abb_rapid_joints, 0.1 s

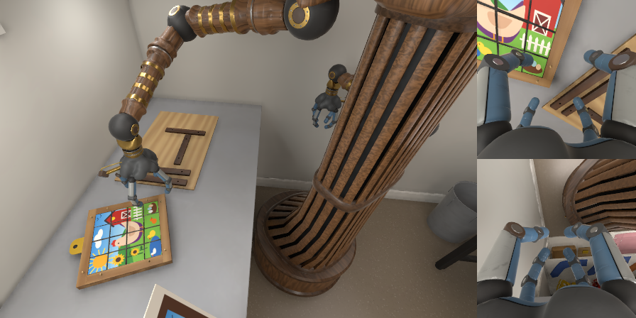R joints -1 -36 1 138 1 -102 -89, 266 -242 23, 0 0 -100, 1 100 0, 50, tips 0 -35 178, 35 0 179, 0 35 179, -35 0 179. L joints 17 80 120 105 -71 -65 98, 290 715 77, 0 0 -100, 68 73 0, 136, tips 0 81 179, 72 0 179, 0 -74 179, -71 0 179. Torso joints 450. Base. Camera -362 755 785, 59 -41 -70, -56 -83 2
T_ROB_R: MoveAbsJ [-1.2,-35.8,1.0,137.8,0.8,-102.1,-89.0], vmax, fine, tool0;
T_ROB_R: g_MoveTo 49.7;
T_ROB_R: Set_thumb [0.0,-34.6,178.5];
T_ROB_R: Set_index [34.6,0.0,178.8];
T_ROB_R: Set_middle [0.0,34.6,178.8];
T_ROB_R: Set_ring [-34.6,0.0,178.8];
T_ROB_L: MoveAbsJ [16.8,79.8,119.6,105.0,-70.7,-65.0,98.2], vmax, fine, tool0;
T_ROB_L: g_MoveTo 135.7;
T_ROB_L: Set_thumb [0.0,81.5,179.3];
T_ROB_L: Set_index [71.9,0.1,178.9];
T_ROB_L: Set_middle [-0.1,-73.8,179.1];
T_ROB_L: Set_ring [-71.3,0.0,178.9];
Set_torso [449.9];
Set_base [0.0,0.0,0.0];

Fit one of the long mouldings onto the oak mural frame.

T_ROB_R: g_MoveTo 49.3;
T_ROB_R: Set_thumb [0.0,-34.7,178.2];
T_ROB_R: Set_index [34.3,0.0,178.9];
T_ROB_R: Set_middle [0.0,34.3,178.9];
T_ROB_R: Set_ring [-34.3,0.0,178.9];
T_ROB_L: MoveAbsJ [14.8,79.7,119.5,104.8,-70.8,-65.1,93.0], vmax, fine, tool0;
T_ROB_L: g_MoveTo 116.7;
T_ROB_L: Set_thumb [0.0,72.5,179.3];
T_ROB_L: Set_index [59.9,0.1,178.9];
T_ROB_L: Set_middle [-0.1,-61.8,179.2];
T_ROB_L: Set_ring [-59.3,0.0,178.9];
